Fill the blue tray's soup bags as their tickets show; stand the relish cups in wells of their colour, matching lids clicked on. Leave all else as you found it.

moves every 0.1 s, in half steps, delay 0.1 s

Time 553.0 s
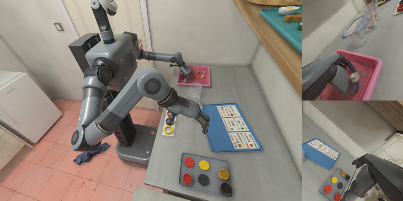C544 R520606326500600500598500483096t517487622i529606623m506607625r482607621e424611319 L555691504500600500430500571015t517475623i525432625m506456568r487460560e456636548

L496420477
L492406454500498500500m500499498r500499499
L487414425e521504494
L483430402502496500500e531516483
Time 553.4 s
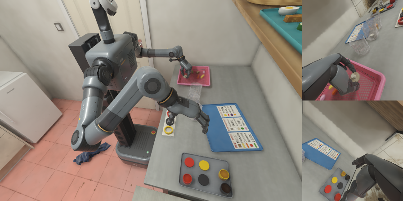C544 R520606326500600500598500483096t517487622i529606623m506607625r482607621e424611319 L554673498500600500429500570015t517475623i525432625m506455565r487459559e457633550

L481446387
L480458383500496500500
L480472381498496500500
L483484377498496500500
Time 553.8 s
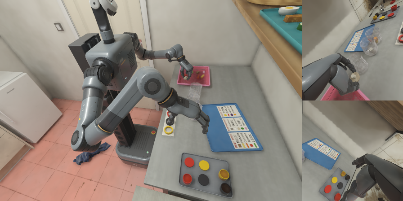C544 R520606326500600500598500483096t517487622i529606623m506607625r482607621e424611319 L550662473500600501427499568015t517475623i525432625m506455565r487458558e466637546

L493492375
L506494375500496500500
L520494376500496500500
L527496381500496500500
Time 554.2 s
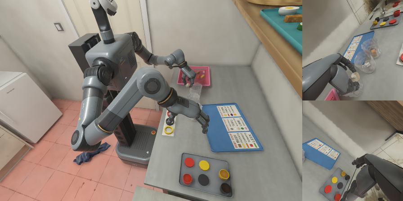C544 R520606326500600500598500483096t517487622i529606623m506607625r482607621e424611319 L549660446500600501425499566015t517475623i525432625m506455565r487458558e480643532

L525508401
L519528428
L511550461
L504566489498498498500
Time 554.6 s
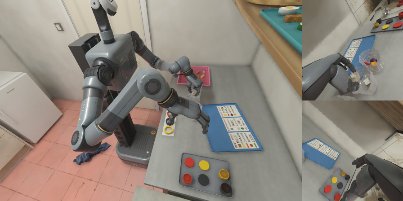C544 R520606326500600500598500483096t517487622i529606623m506607625r482607621e424611319 L554664427499600501424499565015t517475623i525432625m506455565r487458558e493645515

L500566502
L499552504498500500500t501494499i500505499
L500530502t500498500i500502500
L502512502t500501500i500499500
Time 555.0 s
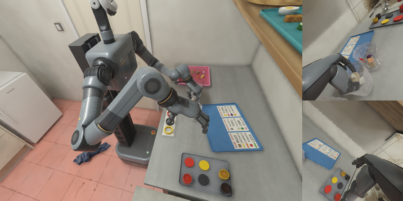C544 R520606326500600500598500483096t517487622i529606623m506607625r482607621e424611319 L554676426500600500424500564016t517476623i525432625m506455565r487458558e489647515

Lt500501500i500499500
L500500502t500502500i500498500
Lt500502500i500498500
Lt500505500i500495500m500500502r500500501
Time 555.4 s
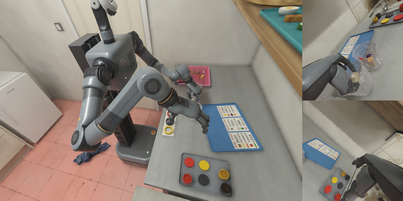C544 R520606326500600500598500483096t517487622i529606623m506607625r482607621e424611319 L555677426500600500424500564019t516478624i526430625m506455565r487458558e488647515

Lm500501505r500501504
Lm500501507r500501505
Lm500501507r500501505
Lr500501504
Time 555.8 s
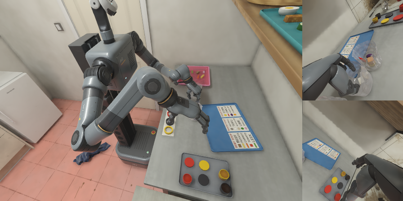C544 R520606326500600500598500483096t517487622i529606623m506607625r482607621e424611319 L555677426500600500424500564025t516482624i526426625m506456571r487459563e488647515

Lm500500503r500500503
L500484500r500500502
L500458500
L502434514
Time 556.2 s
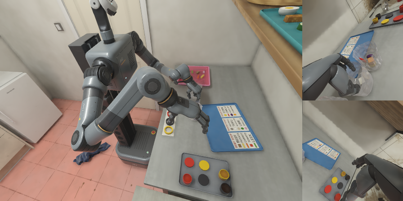C544 R520606326500600500598500483096t517487622i529606623m506607625r482607621e424611319 L555676426500600500424500564025t516482624i526425625m506456574r487460566e489647515

L504420537
L510438571
L513474602500498500500
L515498620
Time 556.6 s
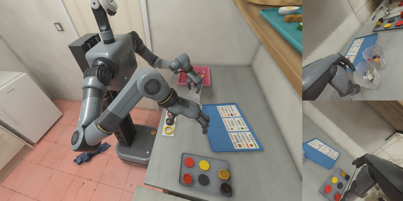C544 R520606326500600500598500483096t517487622i529606623m506607625r482607621e424611319 L556661437500600500423500564025t516482624i526425625m506456575r487460566e491644520

L517504625
L517504623500498502500
L517504623e449480558
L515506622502498500500
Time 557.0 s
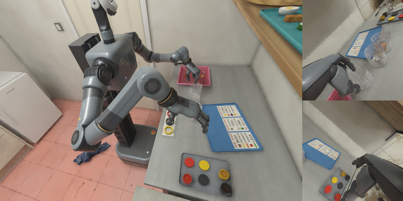C544 R520606326500600500598500483096t517487622i529606623m506607625r482607621e424611319 L560662464500600500423500563025t516482624i526425625m506456575r487460566e480640536

L515510622
L517514623500498500500
L517520623
L515524622502498500500
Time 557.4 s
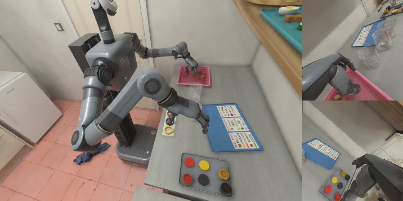C544 R520606326500600500598500483096t517487622i529606623m506607625r482607621e424612319 L563664491500600500422500562025t516482624i526425625m506456575r487460566e470635547

L515524620502498500500
L517524621500498500500
L517526621500498500500e488488510
L516524618e495490507
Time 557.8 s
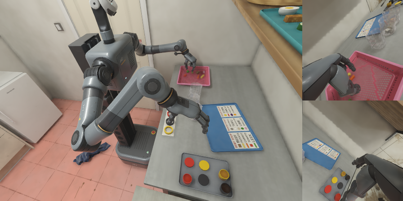C544 R520606326500600500598500483096t517487622i529606623m506607625r482607621e424612319 L566669517500600500421500562025t516482624i526425625m506456575r487460566e463631552

L515522614502498500500
L512518595
L509514566500498500500
L506508538
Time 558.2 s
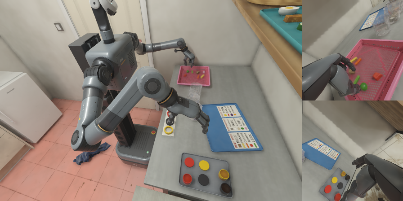C544 R520606326500600500598500483096t517487622i529606623m506607625r482607621e424611319 L569674539500600500421500561025t516482624i526425625m506456575r487460566e463628554

L502502514
hold
hold
hold
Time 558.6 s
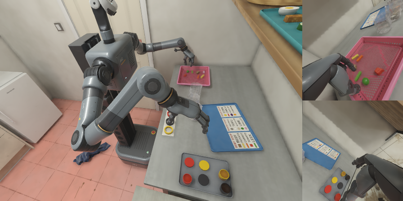C544 R520606326500600500598500483096t517487622i529606623m506607625r482607621e424611319 L569675543500600500420500560025t516482624i526425625m506456575r487460566e464628554

L500504498
L497524495
L495546493
L493556493
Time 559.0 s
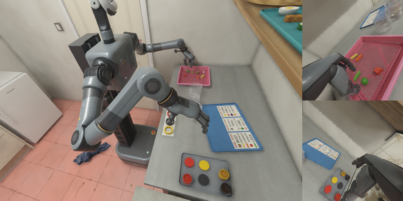C544 R520606326500600500598500483096t517487622i529606623m506607625r482607621e424611319 L569678542500600500420500560025t516482624i526425625m506456575r487460566e464628553

L497556493
L498552498
L500540500
L498522500
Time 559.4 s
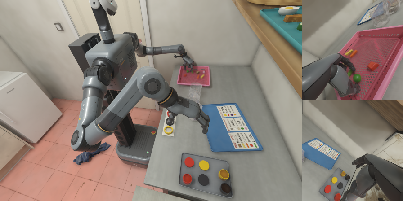C544 R520606326500600500598500483096t517487622i529606623m506607625r482607621e424611319 L568690541500600500420500560025t516482624i526425625m506456575r487460566e464632551

hold
hold
L500500500t501497500i500503500
Lt500491500i499509500
Lt501488500i499512500
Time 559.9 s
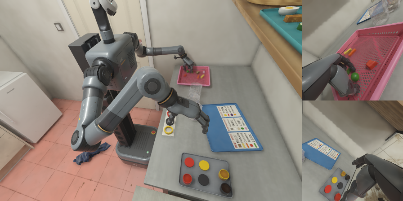C544 R520606326500600500598500483096t517487622i529606623m506607625r482607621e424611319 L568691541500600500420500560025t516482624i526425625m506456575r487460566e464633550

Lt500488500i499511500
Lt500496500
Lt501499499i500504498
Lt501495498i499508497m500500498r500500498
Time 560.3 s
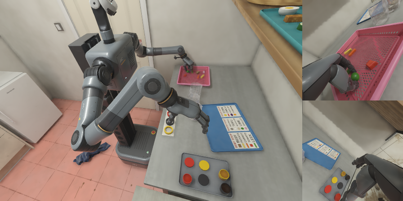C544 R520606326500600500598500483096t517487622i529606623m506607625r482607621e424611319 L568691541500600500420500560011t516473624i525435626m506456575r487460566e464633550

L500500500t501493498m500500497r500500497
Lt501490498i499507498m500500497
Lm500500497r500500497
Lm500500497r500500497
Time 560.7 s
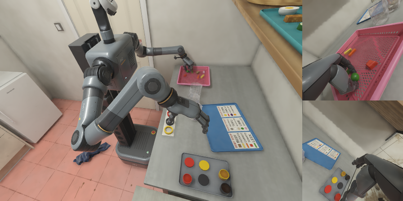C544 R520606326500600500598500483096t517487622i529606623m506607625r482607621e424611319 L568692541500600500420500560010t516473623i525437625m506456572r487460564e464633550

Lt502492498m500500497
Lm500500497r500500497
L500496500
L500472500m500500497r500499497
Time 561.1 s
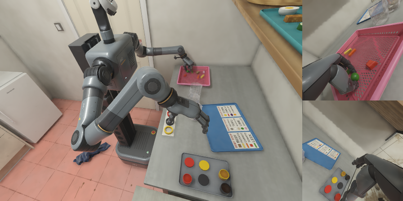C544 R520606326500600500598500483096t517487622i529606623m506607625r482607621e424611319 L568692541500600500420500560010t516473623i525437625m506456568r487460561e464633550

L499442494
L492422466m500500497r500499498
L481420436
L472436404
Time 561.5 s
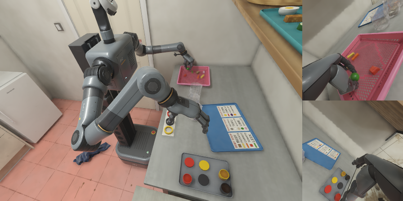C544 R520606326500600500598500483096t517487622i529606623m506607625r482607621e424611319 L568681538500600500420500560010t516473623i525437625m506456565r487459558e462630552

L468460383500498500500t503492498m500499499r500499499
L467472374
L467472374
L467470374
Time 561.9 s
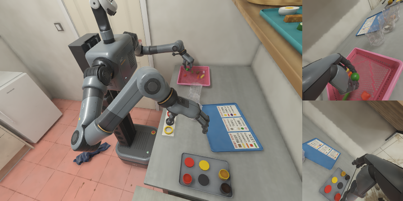C544 R520606326500600500598500483096t517487622i529606623m506607625r482607621e424611319 L562671518500600501420500559010t516473623i525437625m506456564r487458557e458631552

L465472374
L465474374
L467476374500498502500
L467482372e544534457
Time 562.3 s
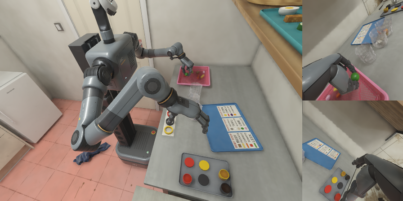C544 R520606326500600500598500483096t517487622i529606623m506607625r482607621e424611319 L554664487500600501420500559010t517473623i525437625m506455563r486458556e462636548

L470488371e550536446
L482492369498500500500e564534436
L498492370e576528424
L516492371
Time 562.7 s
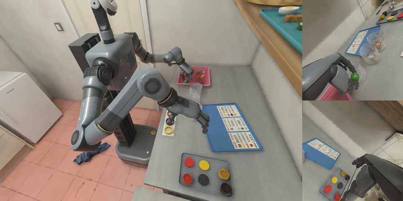C544 R520606326500600500598500483096t517487622i529606623m506607625r482607621e424611319 L548661459500600500419500558010t517473623i525437625m506455563r486458556e473643537

L528494373500500500500
L527506391
L521522412498498498500
L513546451
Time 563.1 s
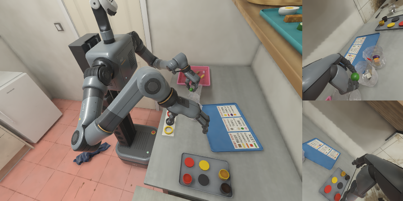C544 R520606326500600500598500483096t517487622i529606623m506607625r482607621e424611319 L553660433499600501419499558010t517473623i525437625m506455563r486458556e490646518

L505566485498500500500
L500568500
L499558504t501494499i500506499
L500534502t500498500i500502500
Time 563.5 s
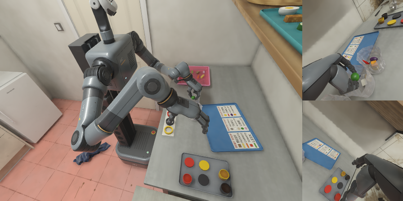C544 R520606326500600500598500483096t517487622i529606623m506607625r482607621e424611319 L555671426500600500418500558010t517473623i525437625m506455563r486458556e489648513

L502512502t500501500i500499500
Lt500501500
L500500502t500502500i500498500
Lt500502500i500498500
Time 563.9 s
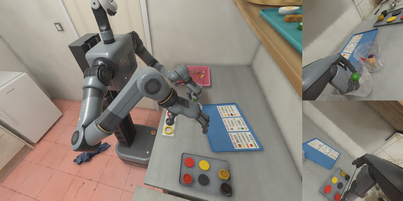C544 R520606326500600500598500483096t517487622i529606623m506607625r482607621e424611319 L555677426500600500418500558013t516474624i525435625m506455563r486458556e488648514

Lt500504500i500497500
L500500500t500502500i500496500m500501502r500501502
Lm500500506r500501505
Lm500500506r500502506
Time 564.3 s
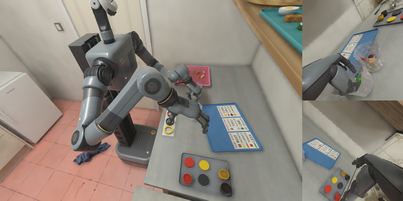C544 R520606326500600500598500483096t517487622i529606623m506607625r482607621e424611319 L555677426500600500418500558017t516477623i525432625m506455564r487458557e488648514

Lm500500506r500502506
Lm500500505r500501505
Lm500501505r500500504
hold
